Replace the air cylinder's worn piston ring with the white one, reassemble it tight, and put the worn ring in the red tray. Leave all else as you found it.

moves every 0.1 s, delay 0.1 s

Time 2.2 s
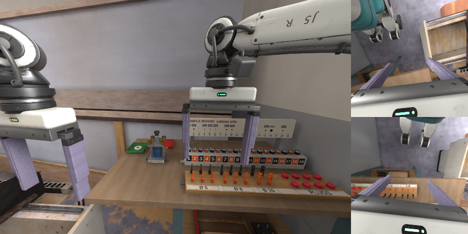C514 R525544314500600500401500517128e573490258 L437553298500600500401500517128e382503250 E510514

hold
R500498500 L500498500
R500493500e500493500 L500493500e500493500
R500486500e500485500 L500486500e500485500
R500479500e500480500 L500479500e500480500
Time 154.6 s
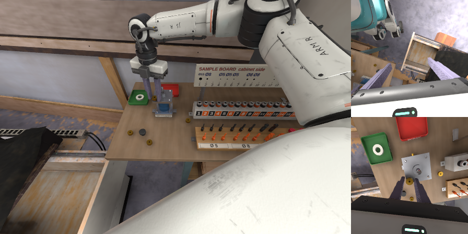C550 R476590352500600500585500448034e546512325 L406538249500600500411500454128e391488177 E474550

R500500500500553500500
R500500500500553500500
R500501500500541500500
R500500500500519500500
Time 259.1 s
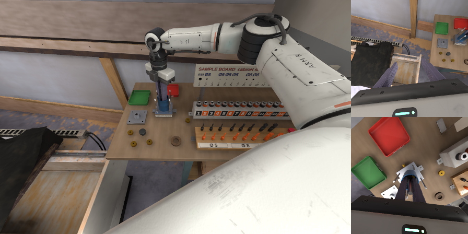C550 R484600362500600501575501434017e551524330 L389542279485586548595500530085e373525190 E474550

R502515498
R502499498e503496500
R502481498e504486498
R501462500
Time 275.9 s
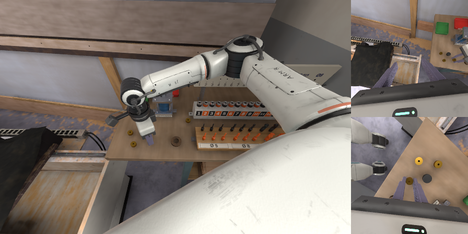C550 R473614313500600500448500586025e545532328 L389542279485587548595500530085e374524189 E474550

R515470528500465499500
R517466533500460499500
R518465534500459499500
R519465533500458500500
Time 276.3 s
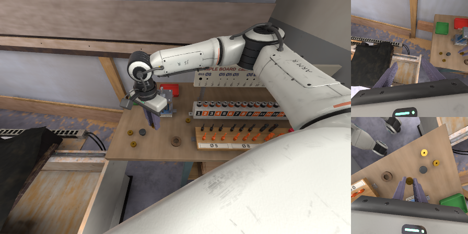C550 R480600326500600500410500544025e555526329 L389542279485587548595499530085e374524189 E474550

R518464533500457500500
R518464534500457499500e513486498
R518465534501458499500e511485497
R517466532501459499500
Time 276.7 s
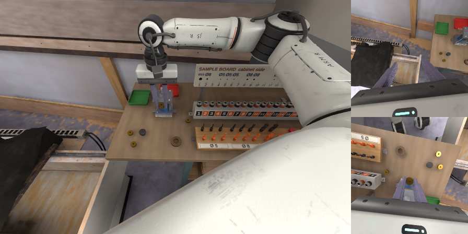C550 R487585341500600500402500482025e562521328 L389543279485587548595500530085e374524188 E474550

R516470529500462499500
R512482523500472500500
R508497514501482500500
R504514506501491499500
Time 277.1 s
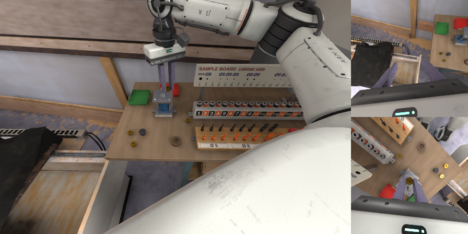C550 R493576351500600500418500442025e564519328 L389542279485587548595500530085e374524189 E474550

R501524502
R499523500
R500515500
R500507500
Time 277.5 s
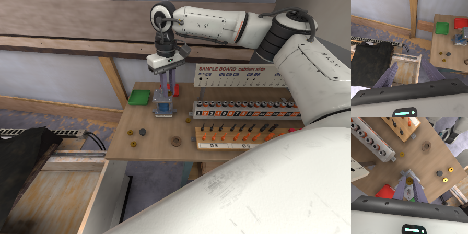C550 R493585352501600500420501440025e564523328 L389542279485587548595500530085e374524189 E474550

R500501500500500501500
hold
hold
R500504500
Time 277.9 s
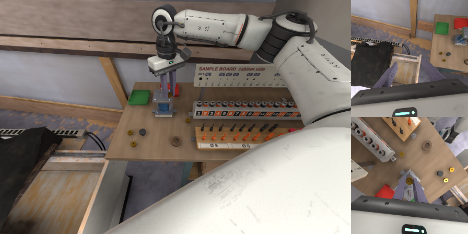C550 R493586352500600500420500440025e565523328 L389542279485587548595500530085e374524189 E474550

R500509500
R500509500
R500506500
R500505500
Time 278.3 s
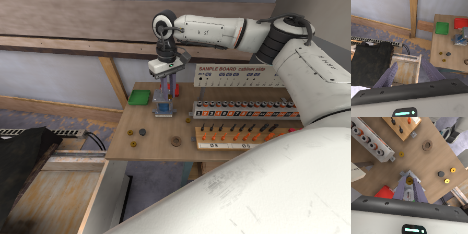C550 R493589352500600500420500440025e565525328 L389542279485587548595500530085e374524189 E474550

R500505500
hold
hold
R500502499500523500500
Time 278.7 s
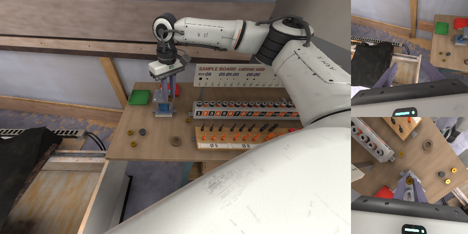C550 R493590352500600500420500440025e565525329 L389542279485587548595500530085e374524189 E474550

R499502499500545500500e498496500
R499502499500553500500
R499502499500555500500
R499502499500555500500
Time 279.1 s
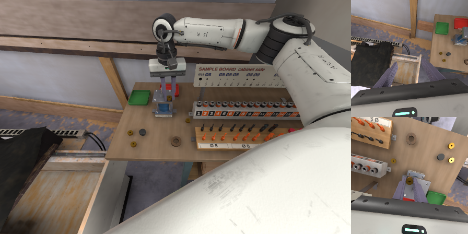C550 R493590352500600500400500510025e564524329 L389543279485587548595500530085e374524189 E474550

R499502499500555500500
R499502499500555500500
R499502499500555501500e501494499
R499502499500555501500
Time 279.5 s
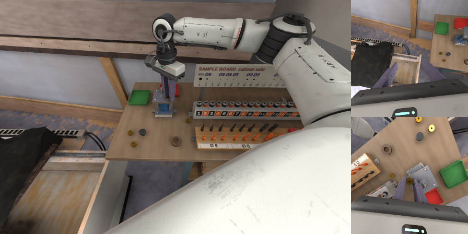C550 R493590352500600500448500585025e564523328 L389542279485587548595500530085e374524189 E474550

R499502500500555500500
R499502500500555500500
R499502500500555501500
R499502500500555501500
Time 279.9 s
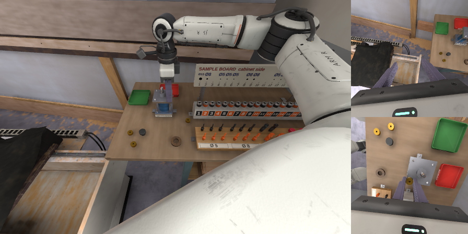C550 R493590352500600500517500599025e564521328 L389542279485587548595500530085e374524189 E474550

R499502500500555500500
R499502500501555500500
R499502500501555500500e499494499
R499502500500555500500
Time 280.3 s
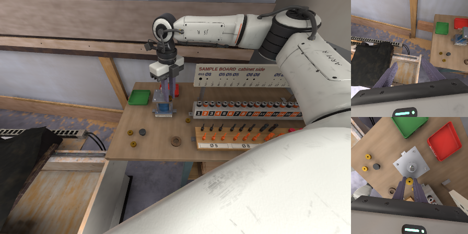C550 R493590352500600500584500555025e564520328 L389542279485587548595500530085e374524189 E474550

R499502500500555500500
R499502500500555500500
R499502500500555500500
R499502500500556500500
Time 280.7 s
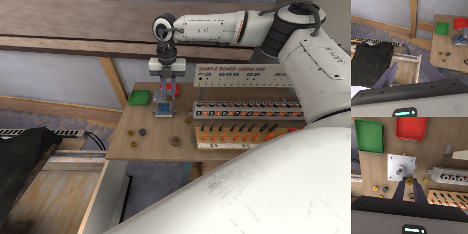C550 R493590352500600500597500476025e564519328 L389542279485587548595500530085e374524189 E474550

R499502500500556500500e498493499
R499502500500555500500
R500502500500551500500
R500502500500532500500
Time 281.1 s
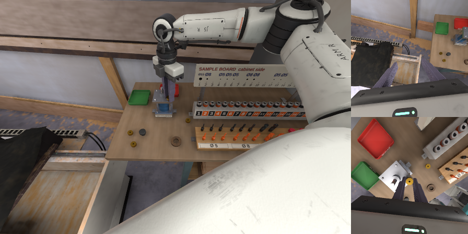C550 R493590352500600500550500413025e564516327 L389542279485587548595500530085e374524189 E474550

R500502500500512500500
hold
hold
R500502500500500499510
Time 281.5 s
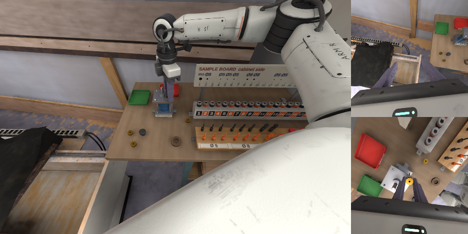C550 R493590352500600500540500408025e564516327 L389542279485587548595500530085e374524189 E474550

hold
R500502500500500500500
hold
R500500500500496500500
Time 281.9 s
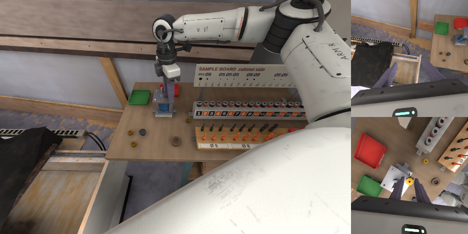C550 R493591352500600500540500408035e564516327 L389542279485587548595500530085e374524188 E474550

R500499500500477500500
R499500500500457500500
R500500500500448500500
R500500500500446500500
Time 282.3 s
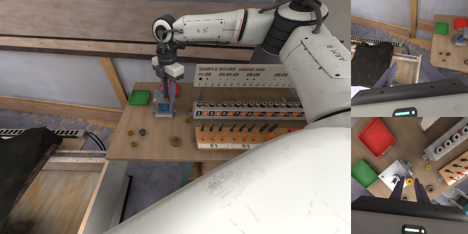C550 R493591352500600500582500442035e564518327 L389542279485587548595500530085e374524189 E474550

R500500500500445500500
R500500500500445500500e500500500
R500499500500446500500
R500499500500446500500
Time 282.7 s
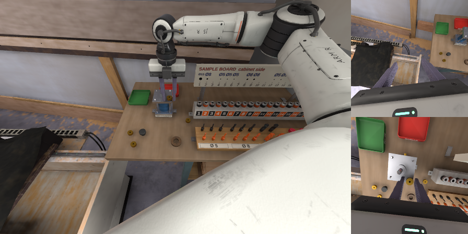C550 R493590351500600500598500521035e564519328 L389542279485587548595500530085e374524189 E474550

R500500500500446500500
R500500500500446500500
R500500500500445500500
R500500500500445500500
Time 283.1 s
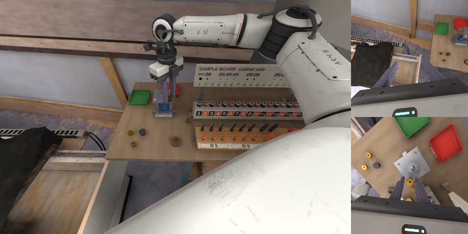C550 R493590351500600500551500586035e564521328 L389542279485587548595500530085e374524189 E474550

R500500500500446500500
R500500500499446500500e500501500
R500500500499446500500
R500500500500446500500
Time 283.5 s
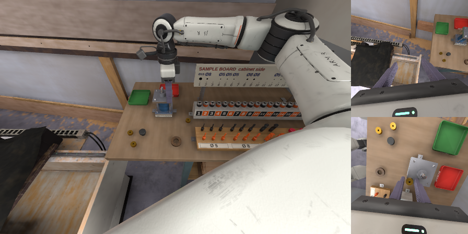C550 R493590352500600500472500596035e564522328 L389542279485587548595500530085e374524189 E474550

R500500500500445500500
R500500500500445500500
R500500500500446500500
R500500500500446500500e500500500
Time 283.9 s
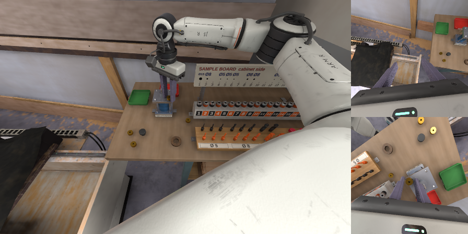C550 R493590352500600500411500545035e565524328 L389542279485587548595500530085e374524189 E474550

R500500500500446500500
R500500500500445500500
R500500500500445499500
R500499500500450500500
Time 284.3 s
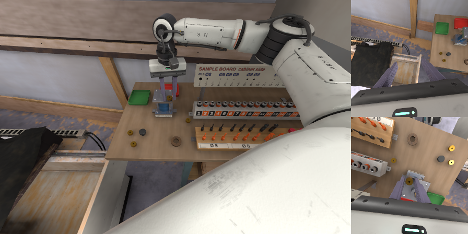C550 R493590352500600500407500464035e564525329 L389542279485587548595500530085e374524189 E474550

R500500500500469500500
R501500500500489500500
R500500500
hold
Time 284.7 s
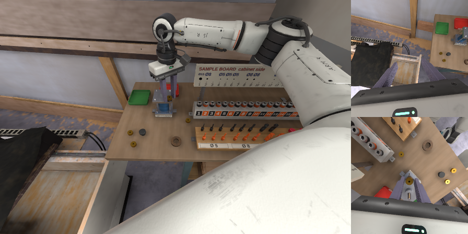C550 R493590351500600500420500440035e565525329 L389542279485587548595500530085e374524189 E474550

R500500500500500500465
hold
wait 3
R499500500
R499500500500504500500
